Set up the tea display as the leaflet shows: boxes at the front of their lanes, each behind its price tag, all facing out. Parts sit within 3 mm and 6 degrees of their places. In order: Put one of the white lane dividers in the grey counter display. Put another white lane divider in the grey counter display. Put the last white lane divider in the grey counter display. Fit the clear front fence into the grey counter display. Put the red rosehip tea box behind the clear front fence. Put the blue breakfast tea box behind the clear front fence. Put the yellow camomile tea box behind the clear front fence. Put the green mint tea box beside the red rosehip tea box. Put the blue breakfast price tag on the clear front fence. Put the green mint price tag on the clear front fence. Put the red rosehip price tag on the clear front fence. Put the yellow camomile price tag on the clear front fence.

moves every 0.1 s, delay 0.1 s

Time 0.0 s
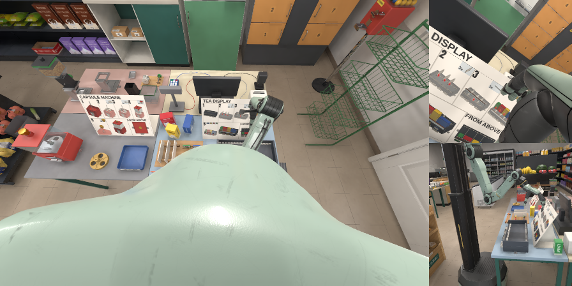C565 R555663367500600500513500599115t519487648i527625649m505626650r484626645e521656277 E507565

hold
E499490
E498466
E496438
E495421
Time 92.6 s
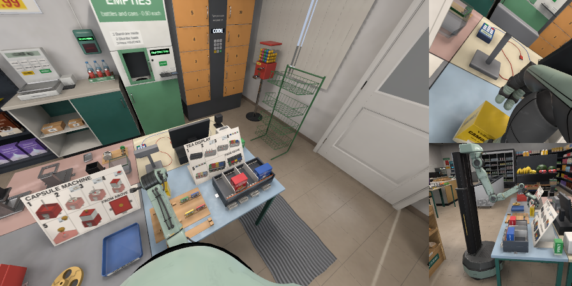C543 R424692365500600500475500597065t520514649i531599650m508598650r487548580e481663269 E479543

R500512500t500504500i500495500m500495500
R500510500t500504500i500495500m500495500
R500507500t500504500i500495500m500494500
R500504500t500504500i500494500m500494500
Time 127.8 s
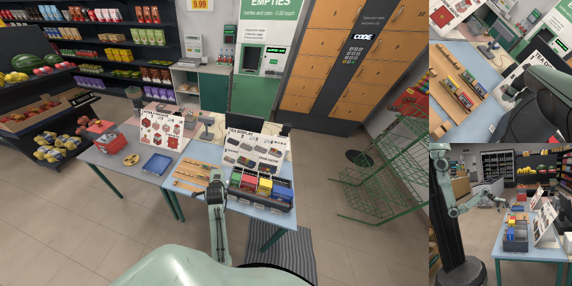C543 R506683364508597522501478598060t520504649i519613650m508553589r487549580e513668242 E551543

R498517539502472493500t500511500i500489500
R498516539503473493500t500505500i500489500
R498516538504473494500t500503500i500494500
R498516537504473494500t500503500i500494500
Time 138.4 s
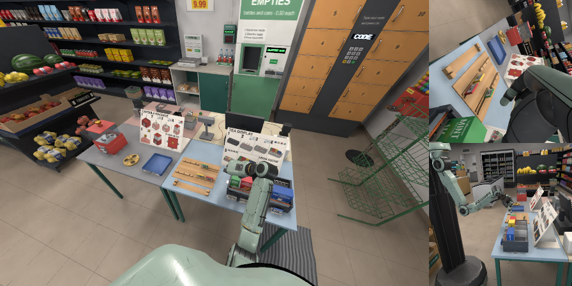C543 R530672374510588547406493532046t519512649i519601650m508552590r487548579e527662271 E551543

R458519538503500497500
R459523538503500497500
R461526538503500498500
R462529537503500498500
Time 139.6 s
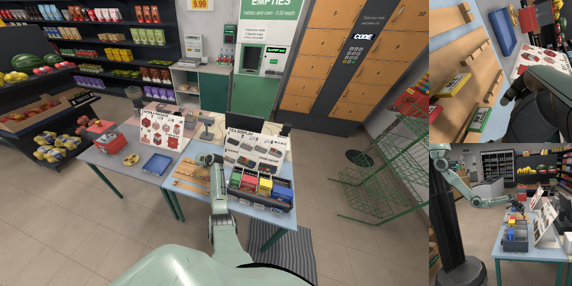C543 R486705417518583553406500533046t519512649i519601650m508552590r487548580e510650295 E551543

hold
hold
hold
R500507500500500499500t500501500i500499500
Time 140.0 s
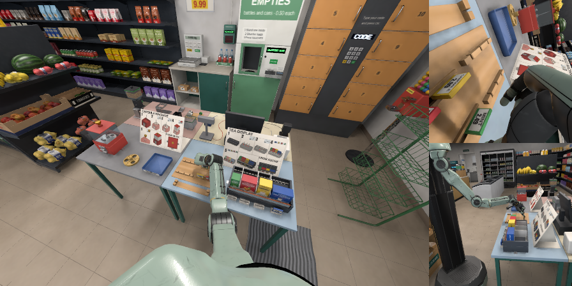C543 R486705418518583553406500533046t519512649i519601650m508552590r487548580e510650296 E551543

R499513500t500505500i500495500
R499514500
R499512500i500495500
R500509500t500504500i500495500
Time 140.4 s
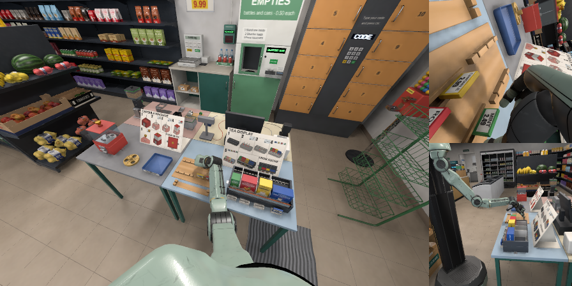C543 R486710418519582553406501533040t519516649i519596650m508552590r487548580e510650296 E551543

R500506500t500504500i500495500
R500504500t500504500i500495500
Rt500504500i500495500
Rt500504500i500494500
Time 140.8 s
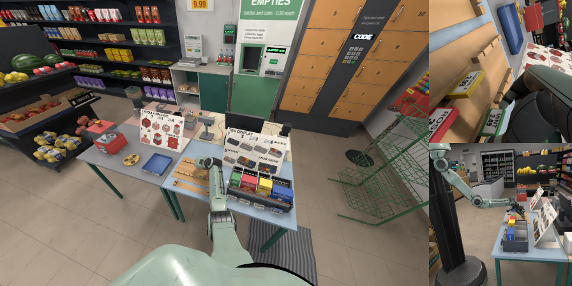C543 R485713418519582553406500533033t519520649i519591650m508552590r487548580e510649297 E551543

Rt500504500i500494500
R500499499t501503499i501496499m500500499
R500497500t501507499i501493499m500500497r500500497
R501494499t501511498i501490498m500499496r500500496
R502488494m500500496
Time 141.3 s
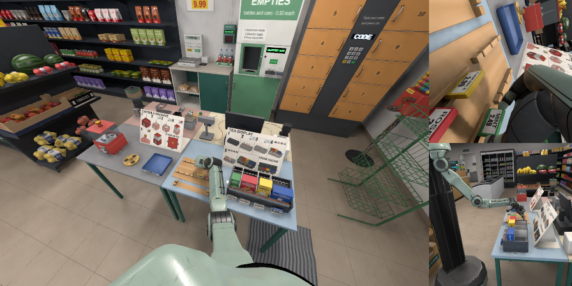C543 R485712418519582553406500533030t519521649i520588650m508552588r487549578e510649297 E551543

R505484487t501512498i501489498m500500496r500500497
R509482476m500500496r500500497
R513483467m500500496r500500497
R515484460t500510499m500500496r500500497
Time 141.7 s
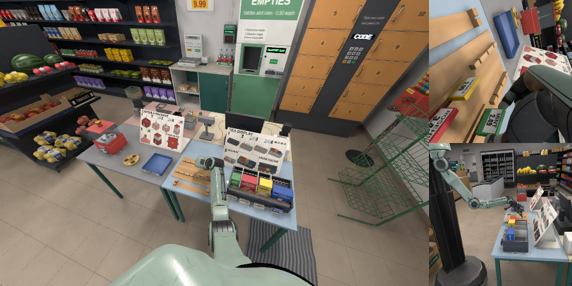C543 R488705410519582554405500533029t520522648i519588650m508552583r487549574e511654290 E551543

R517483455m500500496r500501497
R520484451
R521486450t501511498m500501497r500501497
R523488450
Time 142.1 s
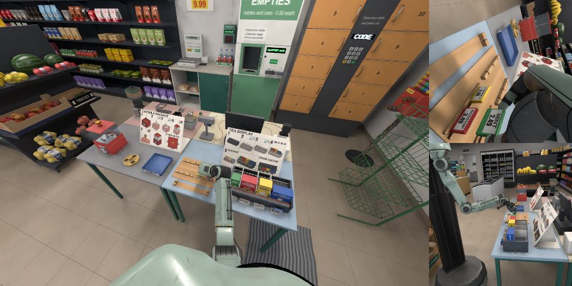C543 R496698390519582554405500533029t519521649i519587650m508552578r487549570e514663271 E551543

R525490450
R528493451t500511499m500501499r499502499
R531497453
R536504460
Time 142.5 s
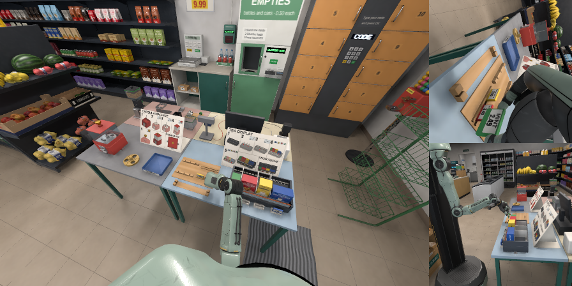C543 R507693368518582554405500532030t519521648i519587650m508554576r486551568e515667252 E551543

R541512469
R541520481
R538526492
R529524498
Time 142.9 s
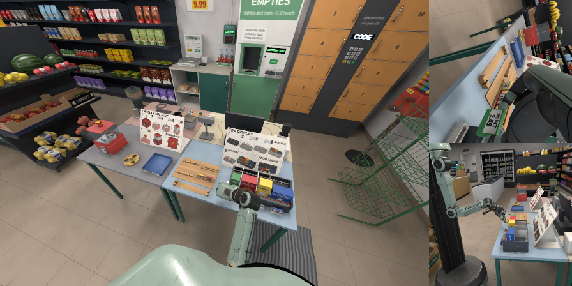C543 R524699357518582554405500532030t519521649i519587650m508554576r486552568e514668241 E551543

R517517500
R508509501
hold
R500500500500500500500
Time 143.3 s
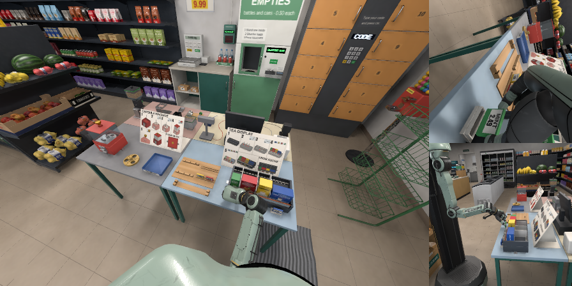C543 R531706356518582554405500532030t519521649i519587650m508554576r486552568e515668243 E551543

hold
hold
R500502500
R500504501500499500500
R500506502500498500500
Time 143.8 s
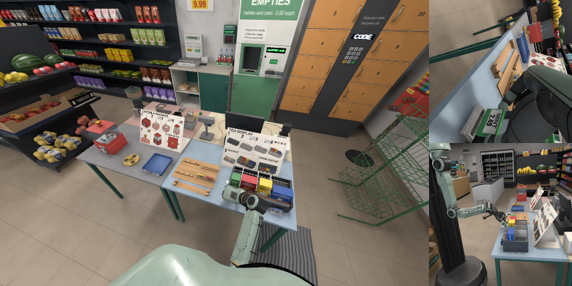C543 R531706356518582554405500532030t519521649i519587650m508554576r486552568e515668243 E551543

R500507502
R500508501
R500508500500500501500
R500507499
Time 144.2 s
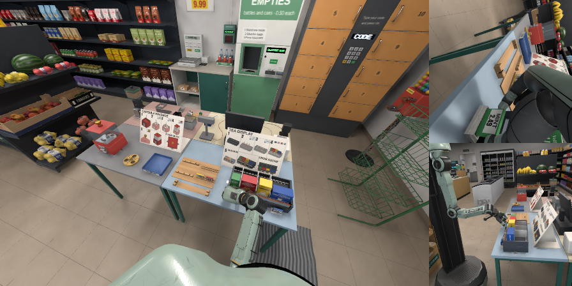C543 R531709357517582554405500531030t519521649i519587650m508554576r486552568e516668243 E551543

R500505500
R500503500
hold
hold
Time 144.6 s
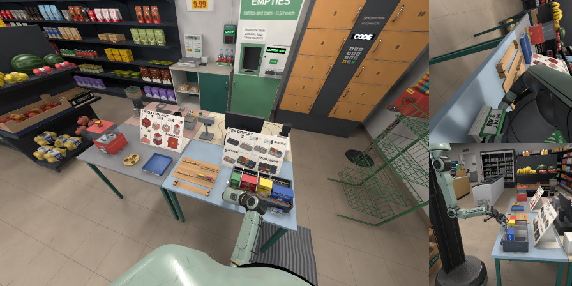C543 R531711357517582554405499531030t518522649i519588650m508554576r486552568e516668243 E551543

Rt502510499i502490499r500500499
Rt501505499i501495499
R500500500t500499500i499500500r500500501
Ri500501500r500500501
Rt500499500
Ri500501500
Rt500499500i500501500
Rt500498500i500502500
R500496500t500496500i500504500
